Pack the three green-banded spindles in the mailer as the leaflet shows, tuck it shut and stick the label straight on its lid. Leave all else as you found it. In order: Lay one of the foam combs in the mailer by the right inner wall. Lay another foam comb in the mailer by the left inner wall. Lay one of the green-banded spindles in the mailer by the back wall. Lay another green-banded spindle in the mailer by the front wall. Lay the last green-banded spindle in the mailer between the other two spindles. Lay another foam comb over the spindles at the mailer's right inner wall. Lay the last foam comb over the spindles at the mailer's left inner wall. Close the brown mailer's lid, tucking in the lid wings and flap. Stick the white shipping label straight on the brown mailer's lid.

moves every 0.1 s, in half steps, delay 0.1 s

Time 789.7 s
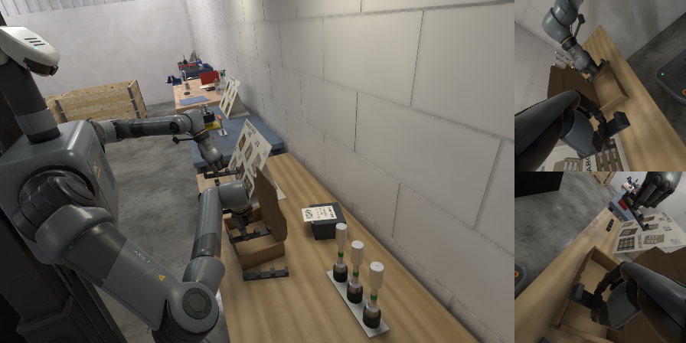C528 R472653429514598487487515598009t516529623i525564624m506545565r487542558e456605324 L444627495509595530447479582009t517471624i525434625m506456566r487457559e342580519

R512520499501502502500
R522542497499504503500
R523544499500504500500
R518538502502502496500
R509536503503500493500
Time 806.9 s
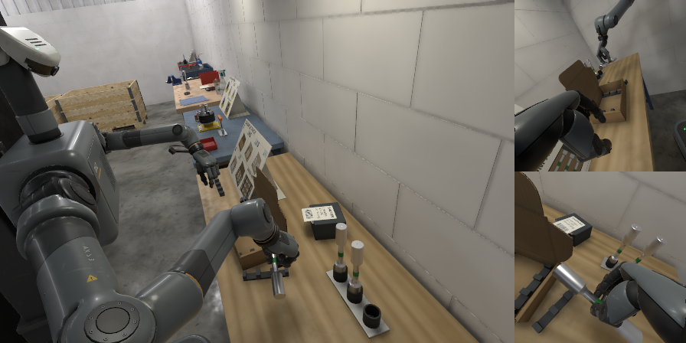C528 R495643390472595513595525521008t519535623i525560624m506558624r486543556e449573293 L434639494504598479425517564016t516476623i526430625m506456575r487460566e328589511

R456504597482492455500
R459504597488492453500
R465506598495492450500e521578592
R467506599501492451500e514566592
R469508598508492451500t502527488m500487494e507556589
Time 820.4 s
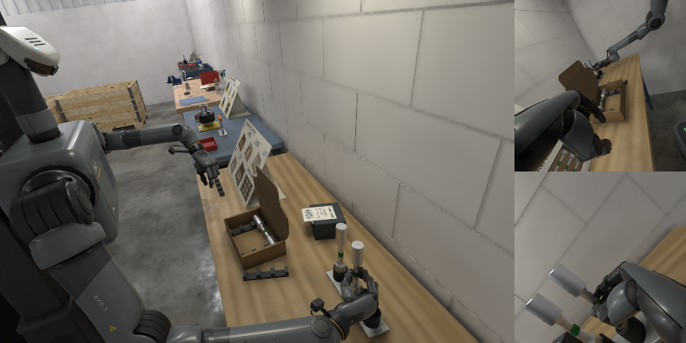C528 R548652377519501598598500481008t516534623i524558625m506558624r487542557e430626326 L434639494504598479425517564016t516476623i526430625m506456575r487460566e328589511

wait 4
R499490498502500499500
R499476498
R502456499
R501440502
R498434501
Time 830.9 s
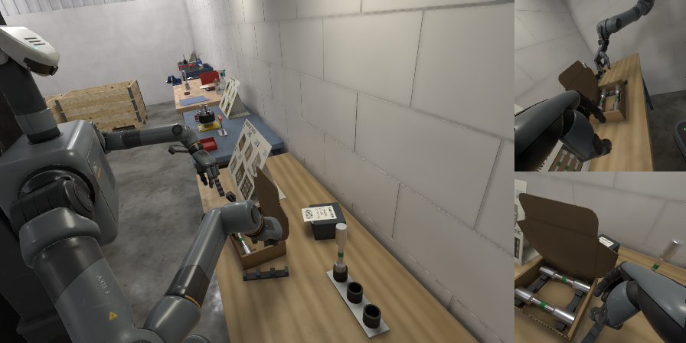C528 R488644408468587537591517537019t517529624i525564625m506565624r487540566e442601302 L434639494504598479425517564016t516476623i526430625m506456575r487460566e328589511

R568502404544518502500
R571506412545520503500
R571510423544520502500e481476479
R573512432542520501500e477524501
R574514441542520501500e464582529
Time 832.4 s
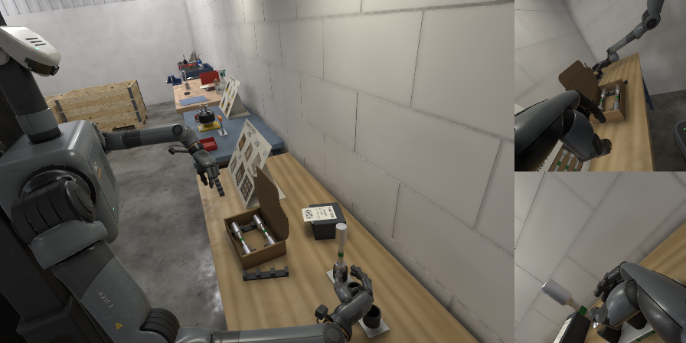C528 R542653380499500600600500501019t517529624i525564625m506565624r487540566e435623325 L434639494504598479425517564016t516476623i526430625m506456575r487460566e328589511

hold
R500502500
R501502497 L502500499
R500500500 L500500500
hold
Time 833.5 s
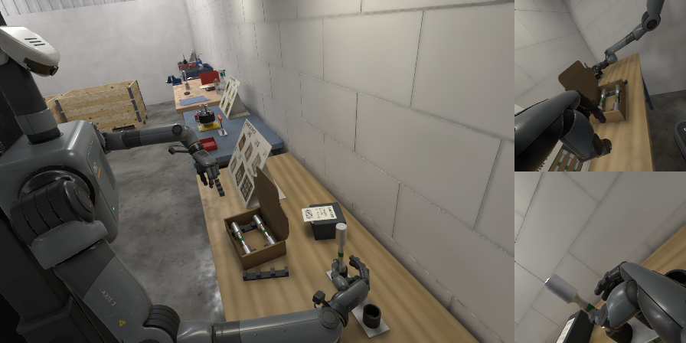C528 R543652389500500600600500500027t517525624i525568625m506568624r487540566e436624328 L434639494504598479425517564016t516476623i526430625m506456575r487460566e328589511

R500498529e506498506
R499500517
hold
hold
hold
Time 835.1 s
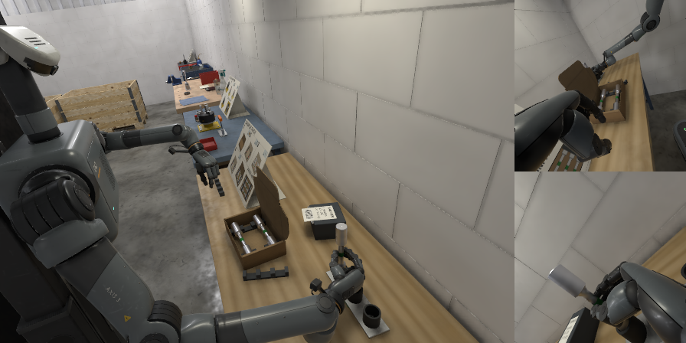C528 R543652396500500600600500500009t517534624i525559625m506559625r487540566e436624330 L434639494504598479425517564016t516476623i526430625m506456575r487460566e328589511

Ri499485494r500500497
Ri499484494m500486493r500500497
Rr500500497
Rr500500497
hold
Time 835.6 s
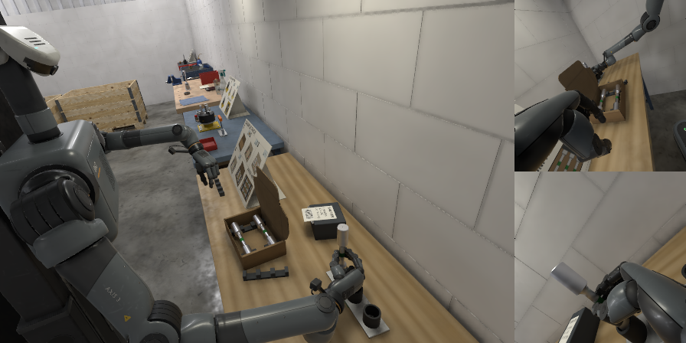C528 R543652396500500600600500500006t517537623i525558625m506559624r487540561e436624330 L434639494504598479425517564016t516476623i526430625m506456575r487460566e328589511

Rt502518493i499490496m500490495
Rt500504499i500498499m500498499r500500501
Rt500499500i500501500m500501500
R502500499t500499500i500501500m500501500
Rt500499500i500502500m500502500
R501500497t500498500i500502500m500502500
Rt500498500i500503500m500503500
Rm500502500
Rt500499499i500501500m500501500
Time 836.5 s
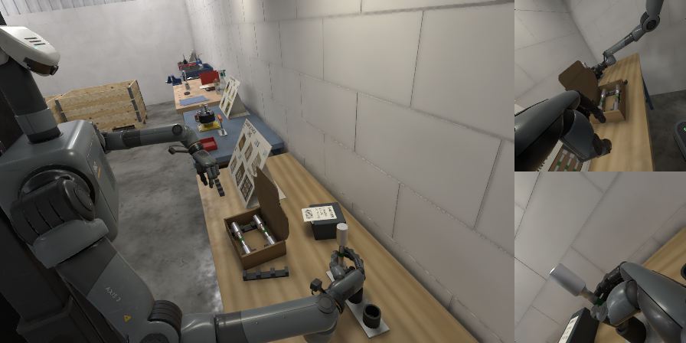C528 R543652396500500600600500500014t517532624i525562625m506563625r487540561e436624330 L434639494504598479425517564016t516476623i526430625m506456575r487460566e328589511

Rt500501500i500495500m500495500r500500506
R500500500499498498500t501500500
Rt500499501i499494500m500494500
Rt500502499i500498499m500498499
Rt501514496i500494498m500494497r500500499
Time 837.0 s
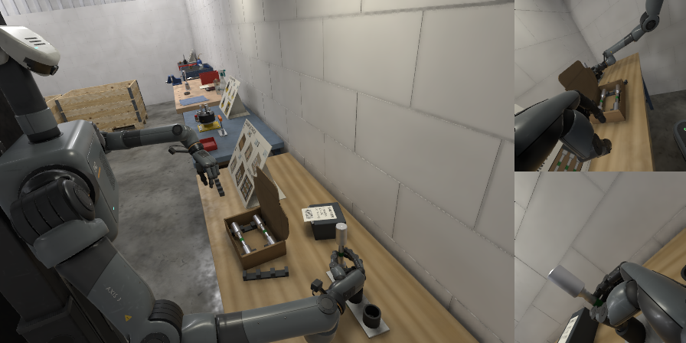C528 R543652395500500600600500500013t517530624i525559625m506559625r487540566e437624330 L434639494504598479425517564016t516476623i526430625m506456575r487460566e328589511

Rt503526490i499490495m500490494r500500497
Rt503529488i499486494m500487493
Rr500500497
Ri499486494r500500497
Rr500500497
Rr500500497
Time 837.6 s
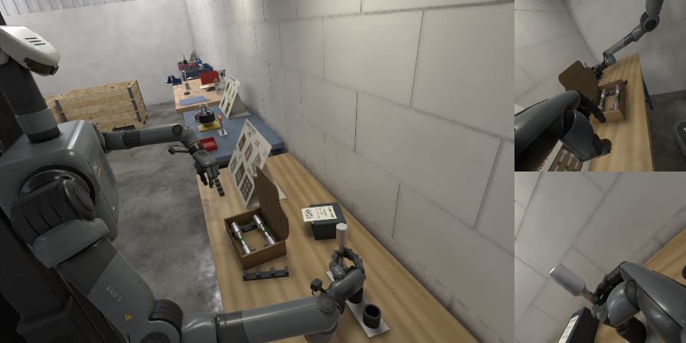C528 R543652396499500600600499501008t516534623i525558624m506559624r487540562e437624330 L434639494504598479425517564016t516476623i526430625m506456575r487460566e328589511

hold
Rr500501497
hold
hold
Rm500487494r500501499
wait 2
R501500497
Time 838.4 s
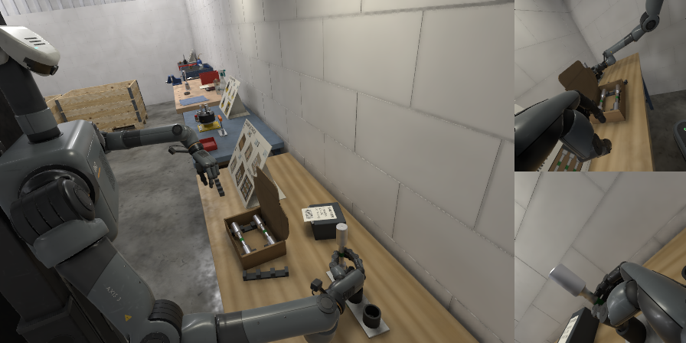C528 R543652396500500600600499500008t516534623i525559624m506559624r487542557e437624330 L434639494504598479425517564016t516476623i526430625m506456575r487460566e328589511

hold
hold
hold
R500500500501502502500t502518494i499490497m500491496r500501499
Rt501504499i500498499m500498499r500501500
Rt500499500i500501500m500501500r500499500
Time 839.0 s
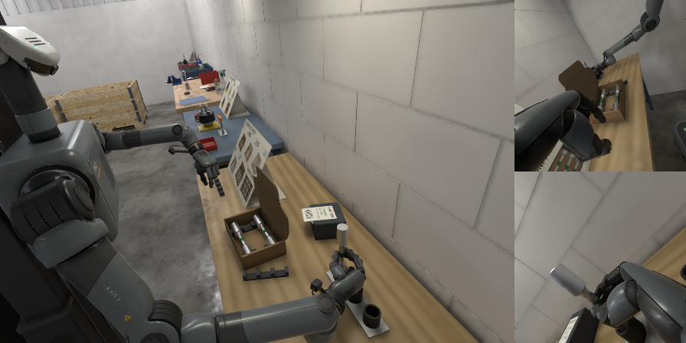C528 R543652395500500600600500500009t516534623i525559624m506559624r486542557e437624330 L434639494504598479425517564016t516476623i526430625m506456575r487460566e328589511

Rt500499500i500501500m500501500r500499501
Rt500499500i500502500m500502500
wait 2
Rt500500499
Rt501499500i500498500m500497500r500499509
R499500498i500496500m500495500
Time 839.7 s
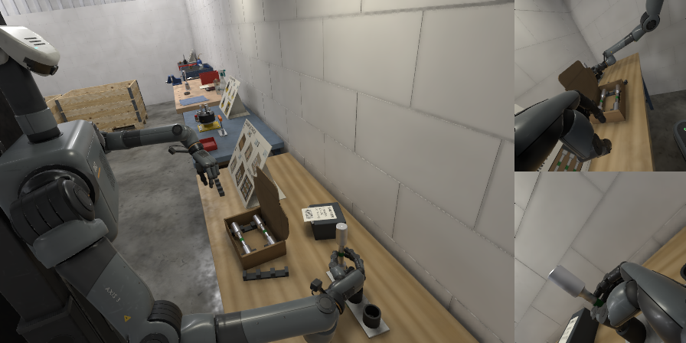C528 R543652395500500600600500500014t516531623i525562624m506562625r487542558e436624330 L434639494504598479425517564016t516476623i526430625m506456575r487460566e328589511

Rt500498501m500495500
Ri500499500m500499499
Rt501510497i500496498m500495497r500500499
Rt502522493i499491497m500490495r500500497
Rt503529489i499487495m500486493
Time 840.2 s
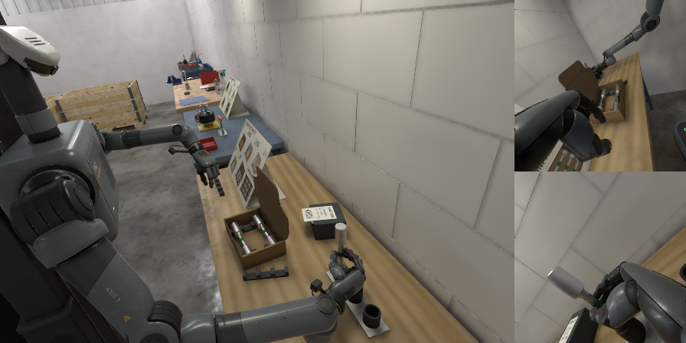C528 R543652395500500600600500500014t517529624i525559625m506559625r487541566e436624330 L434639494504598479425517564016t516476623i526430625m506456575r487460566e328589511

Rt503526490r500500497
R499498498t503526490i499486494m500485493r500500497
R501492497
R501482497r500500497
R500464500
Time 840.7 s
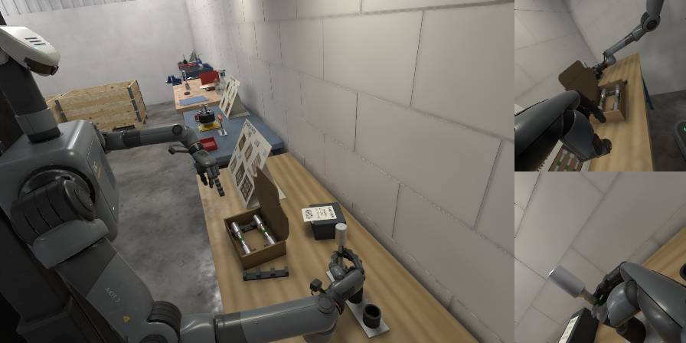C528 R543652395500500600600500500008t516533623i524558624m506558624r487541561e436624329 L434639494504598479425517564016t516476623i526430625m506456575r487460566e328589511

R501444502t505526490r500501497
R498436501501498497500
R496438501
R498452501t506526489i499487495r500501498
R498476501
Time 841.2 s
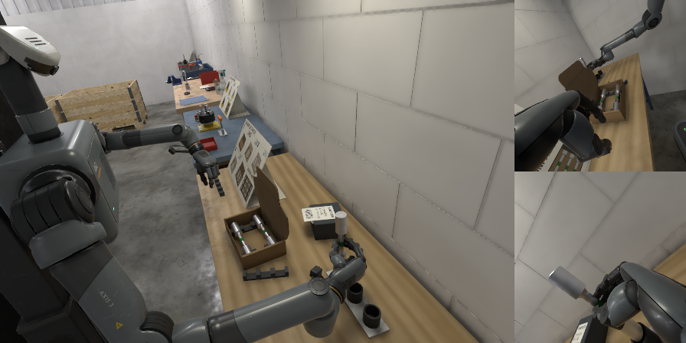C528 R543640395500500600600500500008t515533623i524557624m506558625r487542558e434622322 L434639494504598479425517564016t516476623i526430625m506456575r487460566e328589511

hold
hold
hold
hold
hold
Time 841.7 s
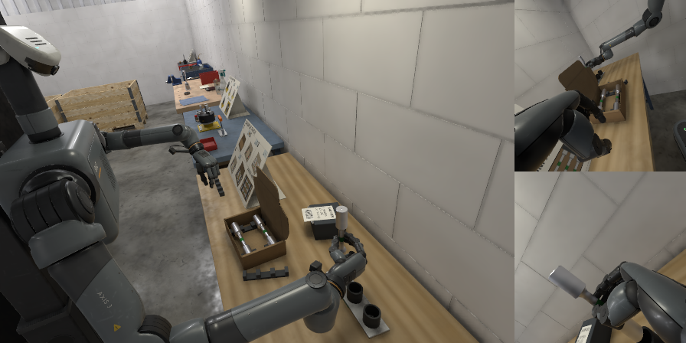C528 R543637395500500600600500500008t515533622i524558624m506558625r486543556e434622321 L434639494504598479425517564016t516476623i526430625m506456575r487460566e328589511

hold
R498494501
hold
Rt507525490i499486494m500485492
hold
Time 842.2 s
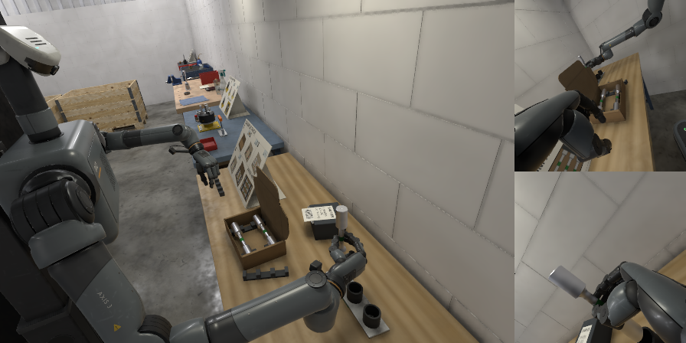C528 R543637395500500600600500500008t515533622i524558624m506558625r486543556e434622321 L434639494504598479425517564016t516476623i526430625m506456575r487460566e328589511

R497496499
R494494499
R482486491496494501500
R466476485489486502500e495474446
R441476494479476504500e496456426
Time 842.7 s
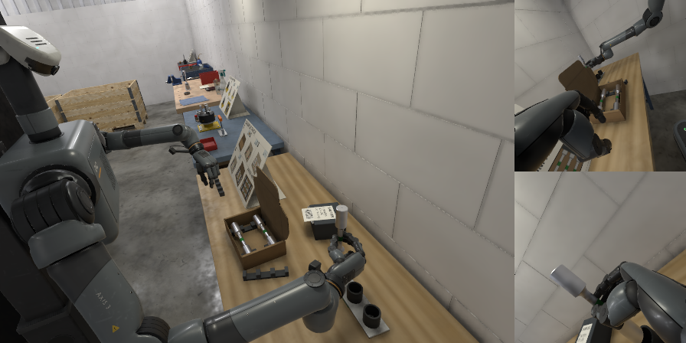C528 R541636395498502600600500502008t517533623i524558624m506557624r486543556e434621319 L434639494504598479425517564016t516476623i526430625m506456575r487460566e328589511

R417480510472466504500e498444422
R411484518466464503500
R414486522463464503500
R416488525463464503500
R420488527462466501500
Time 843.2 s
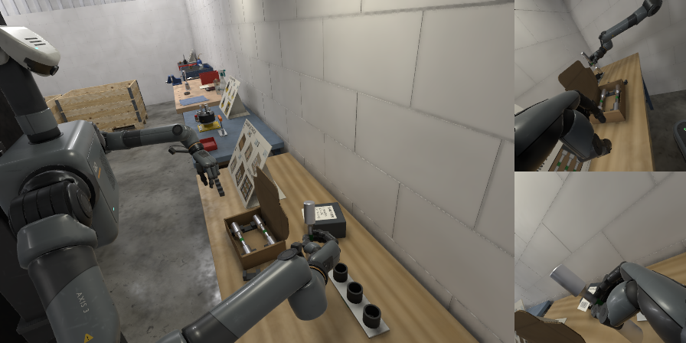C528 R520633396470528591595507530008t517533623i524558624m506557624r486543556e434605299 L434639494504598479425517564016t516476623i526430625m506456575r487460566e328589511

R423490532460470501500
R424492534458472499500
R428494536458474495500
R431496541456476491500
R435498546456480488500
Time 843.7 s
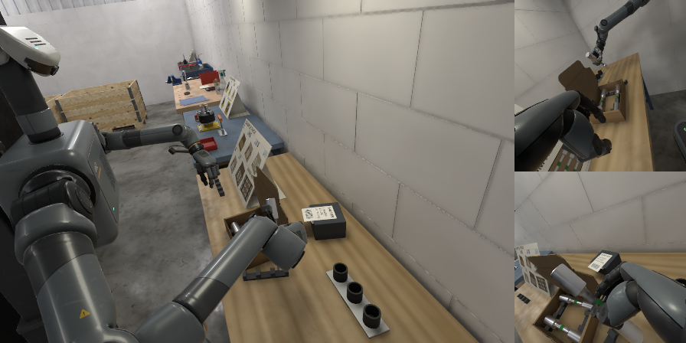C528 R500633403449556565585521548008t517533623i525558624m506557624r486543556e443587294 L434639494504598479425517564016t516476623i526430625m506456575r487460566e328589511

R438500551457484483500
R443504555458488477500
R447508557459494472500
R453512563463498467500
R459514568470500462500
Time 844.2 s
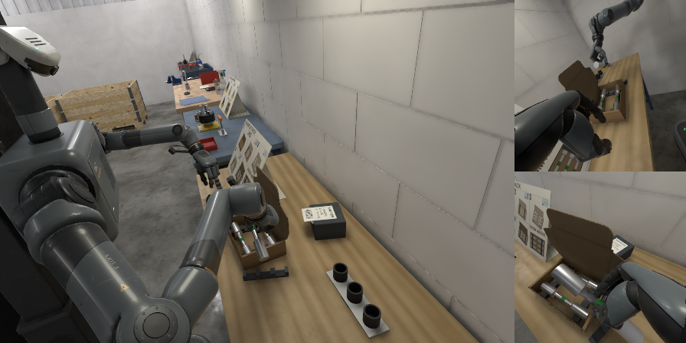C528 R481637417457587524583528549008t517533623i525558624m506557624r486543556e455589305 L434639494504598479425517564016t516476623i526430625m506456575r487460566e328589511

R466518571477504458500
R471522572482508455500
R480526571490512453500t503525490i499485494
R487530571498512453500
R495536561502510460500e495530575
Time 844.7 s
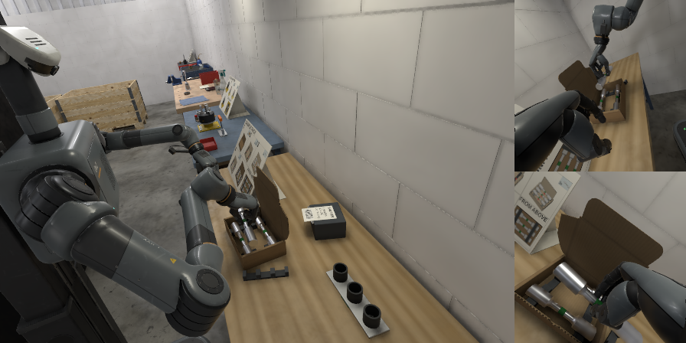C528 R474643434492599506591505541008t518533623i525558624m506556624r486543556e461603332 L434639494504598479425517564016t516476623i526430625m506456575r487460566e328589511

R505538547504508471500e493520555
R512536525503504483500e493514529
R514530510e495508511
R508518502e498504501
hold
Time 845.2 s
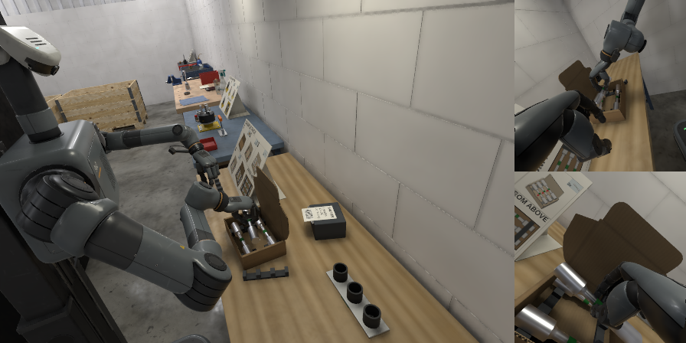C528 R476654447520598507592479533008t518533623i525558624m506556624r486543556e459609345 L434639494504598479425517564016t516476623i526430625m506456575r487460566e328589511

hold
R499494498
Rt502525490
hold
hold
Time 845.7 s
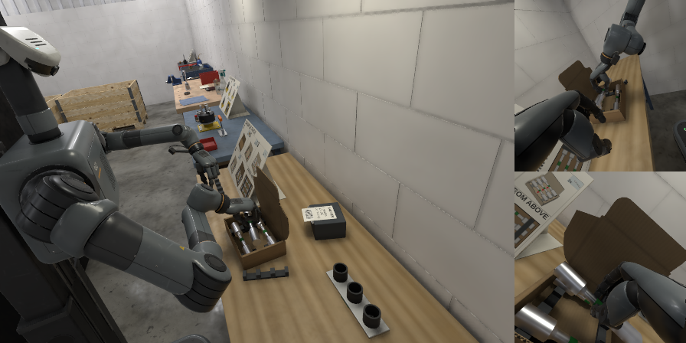C528 R476655447520598507592479533008t518533623i525558624m506556624r486543556e459609345 L434639494504598479425517564016t516476623i526430625m506456575r487460566e328589511

hold
R502506499497490499500
R503520501493480497500
R504534499493482497500
R502540499497488499500
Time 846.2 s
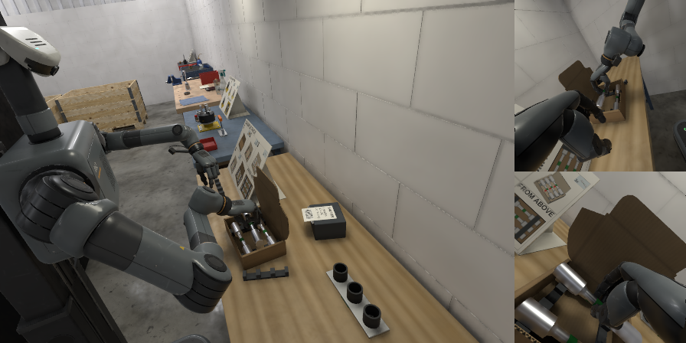C528 R477658447520598506589479541008t518533623i525558624m506556624r486543556e460608344 L434639494504598479425517564016t516476623i526430625m506456575r487460566e328589511

R499540498500494500500e496504501
R497534499e495504503
R500528500t501525490e494506506
R499522498
R500508500
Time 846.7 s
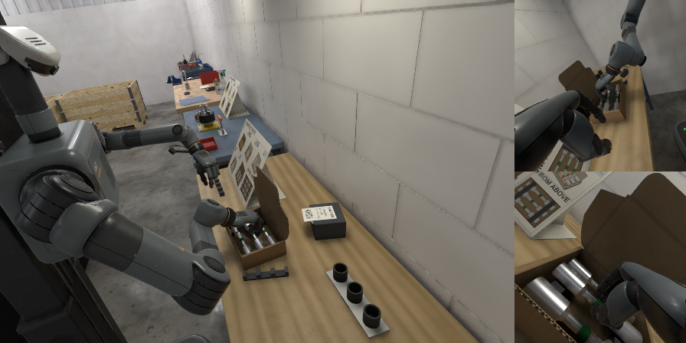C528 R477669447520598506586479546008t518533623i525558624m506556624r486543556e459610344 L434639494504598479425517564016t516476623i526430625m506456575r487460566e328589511

hold
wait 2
R499502498t501513496i499492497m500493497
Rt500501500i500500501m500499500
Rt500499500i500501500m500501500
Rt500499500i500501500m500502500
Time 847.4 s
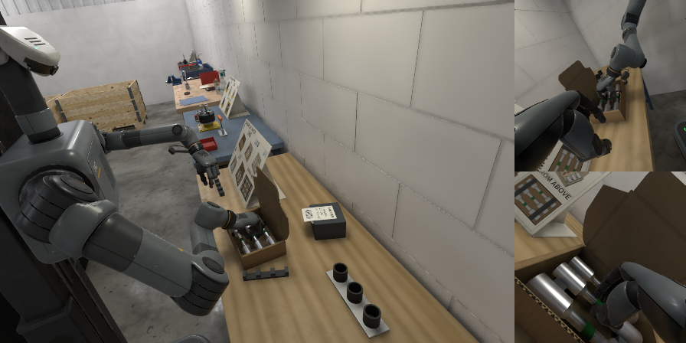C528 R478671447521598506586479546009t517532623i525559625m506557625r486543556e458610344 L434639494504598479425517564016t516476623i526430625m506456575r487460566e328589511

R500502500t500498499i500502499m500502499
Rt500498500i500503500m500502500
Rt500497500i500503500m500503500
Rt500498500m500504500r500499502
Rt500500501i500502500m500504500r500499505
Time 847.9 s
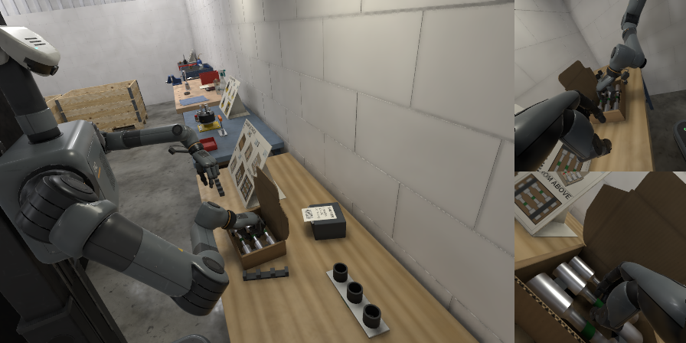C528 R478671447520598506586479546016t517529623i525562625m506560624r486543556e458610344 L434639494504598479425517564016t516476623i526430625m506456575r487460566e328589511

Rm500503500r500500506
Rr500499505
Rr500499505
Rr500499504
hold
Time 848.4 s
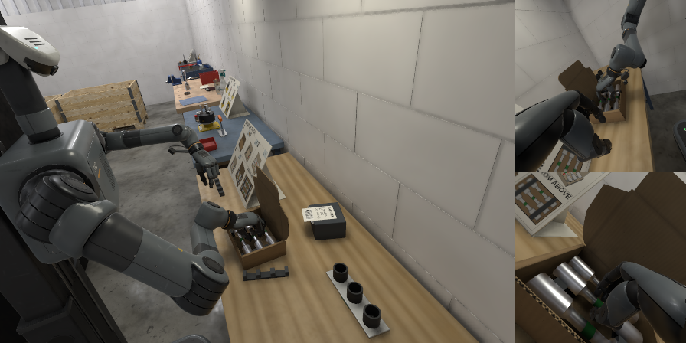C528 R478671447520598506586479546019t517529624i525564625m506564624r487541563e458610344 L434639494504598479425517564016t516476623i526430625m506456575r487460566e328589511

Rr500500502
hold
hold
R502500499
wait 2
R500500500
hold
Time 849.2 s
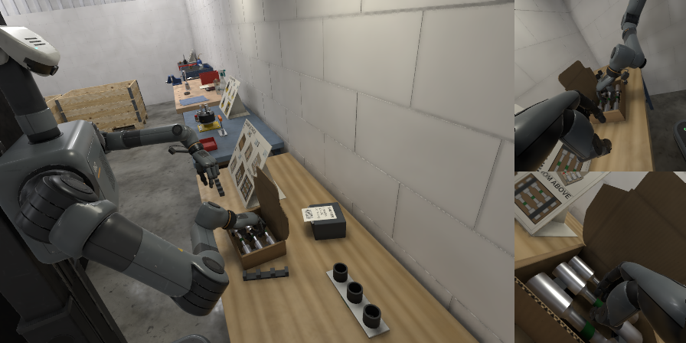C528 R478671447520598506586479546019t517529624i525564625m506564624r487541567e458610344 L434639494504598479425517564016t516476623i526430625m506456575r487460566e328589511

R498496501 L499500503500498500500t500503500i500498499
R496468501 L499502513503488501500t500504500i500496499
R493434497 L499506527507478503500i500497500
R493404497e521474491 L498510540511468502500
R492388503503502505500e526468495 L497514550514460503500
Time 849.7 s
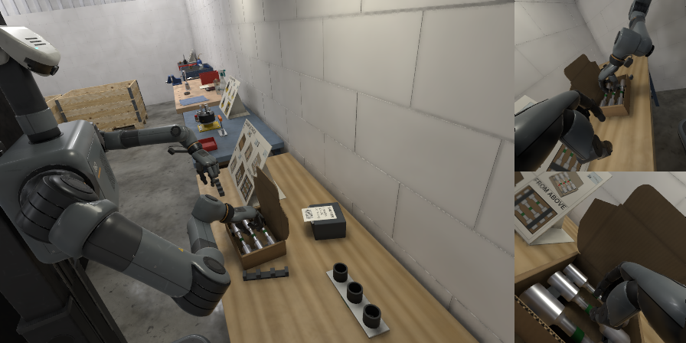C528 R477661446520598506586479546019t517529624i525564625m506564624r487541567e459609343 L434640499505598482418514555021t516480623i526427625m506456575r487460566e326588511

R488388508512506518500e519476492 L498516554514456503500
R487394509521508532500e510486486 L499516556514454503500
R486406504526510538500e503492479 L501514555515454504500
R488420496528512542500 L500512553517454503500
R491432487528512542500 L500514553517454503500
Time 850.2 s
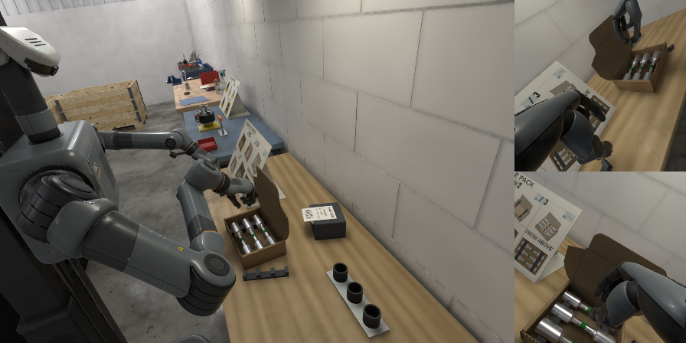C528 R472633448496597523593495537019t517529624i525564625m506564624r487541567e463603339 L433644514505600498402506517022t516480623i526427625m506456575r487460566e320584509

R493444476528510542500 L498516554515454504500
R498456465529510540500 L500516558517454503500
R503468457529512540500 L501516555517454503500
R507480445528512542500 L501514555516454502500
R510492436528510542500 L501516552514456503500
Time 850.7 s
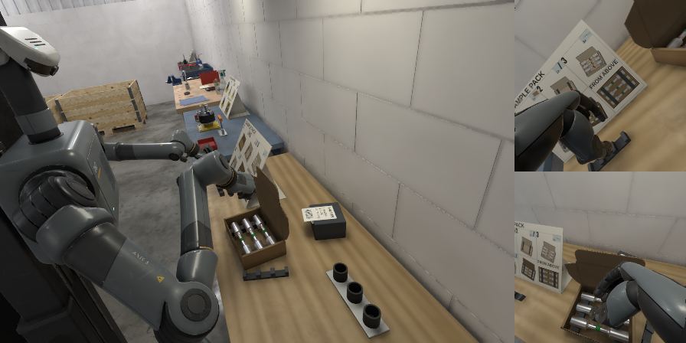C528 R470620440464579550592523530019t517529624i525564625m506564624r487541567e457605324 L433649530499599512403503474022t516480623i526427625m506456575r487460566e320594505

R515504425528510542500e432490406 L498528544512466504500
R518514418527510540500e426482408 L500536536509476503500
R517520421525510534500e429480422 L498538523506486501500
R515522430522508529500e439484442 L497534509
R510518447514506522500 L498520504
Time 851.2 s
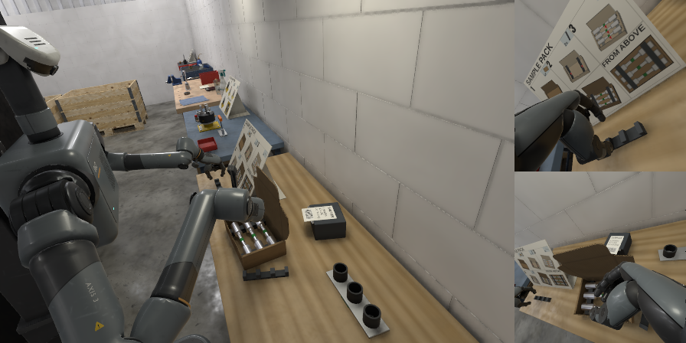C528 R474621420446547570582548531019t517529624i525564625m506564624r487541567e439603300 L432657540493598519412504452022t516480623i526427625m506456575r487460566e326604501

R507512467507504514500
R504506485503502508500
hold
hold
hold
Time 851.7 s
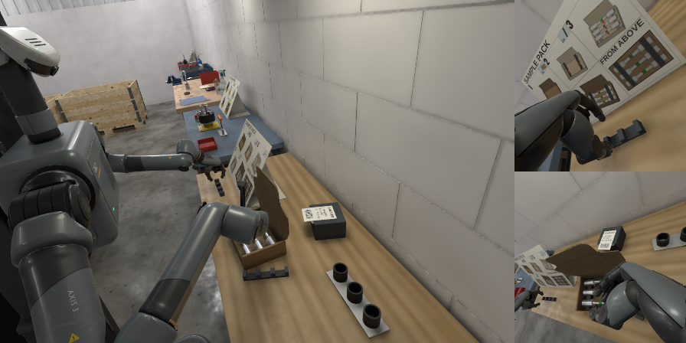C528 R476623414444538574578554532019t517529624i525564625m506564624r487541567e432601294 L432658540494598519412504452022t516480623i526427625m506456575r487460566e326605500

R500500500
L500504500
L506526498
L509550496501502502500
L506558498
L502554503
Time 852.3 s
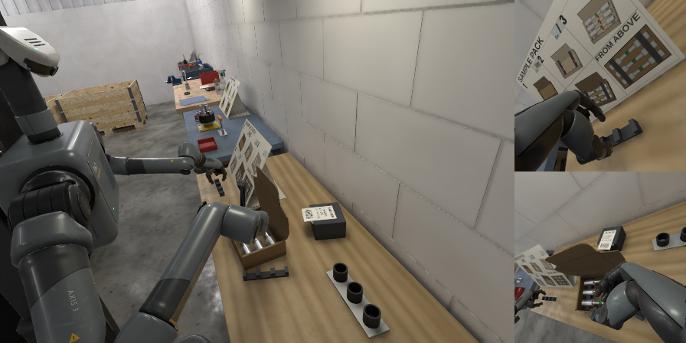C528 R476623414444538574578554532019t517529624i525564625m506564624r487541567e432601294 L433664540493598520412503452022t516480623i526427625m506456575r487460566e328608499

L500546507
L497536507
L498518504
hold
L500500500
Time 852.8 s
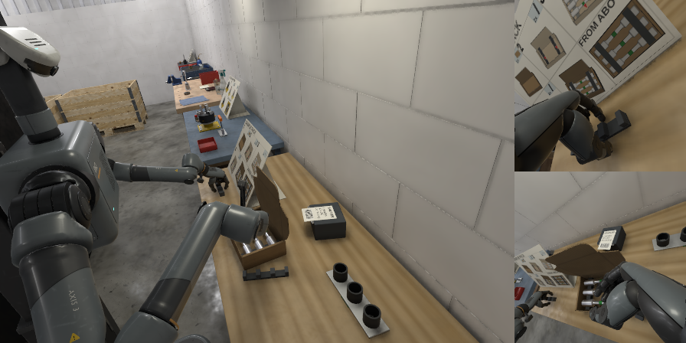C528 R476623414444538574578554532019t517529624i525564625m506564624r487541567e432601294 L434675541493598520412503453022t516480623i526427625m506456575r487460566e330612497

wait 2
Lt501497500i500503500
Lt500495500i499505500
Lt500495500i499506500
Lt500496500i500506500
Lt500497501i499506500
Lt500497501i499506500
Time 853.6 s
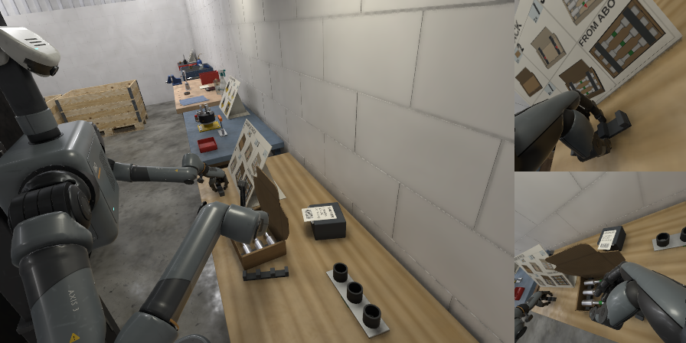C528 R476623414444538574578554532019t517529624i525564625m506564624r487541567e432601294 L434675541493598520412503453014t517475623i525433625m506456575r487460566e330612497

Lt500496500i499506500
Lt501498499i500503499
Lt501493498i500508497m500500499r500500499
Lt501488497i499512496m500500497r500500497
Lt501486496i499513495
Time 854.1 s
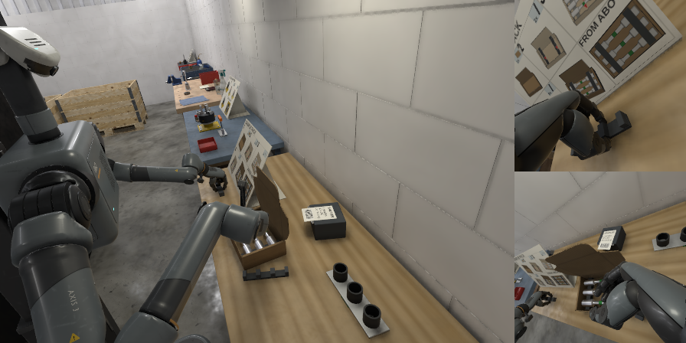C528 R476623414444538574578554532019t517529624i525564625m506564624r487541567e432601294 L434675541493598520412503453010t517474624i525438625m506456575r487460566e330612496

Lt502486497m500500497r500500497
Li499513496m500500497r500500497
Li499513496m500500497
Lm500500497r500500497
hold
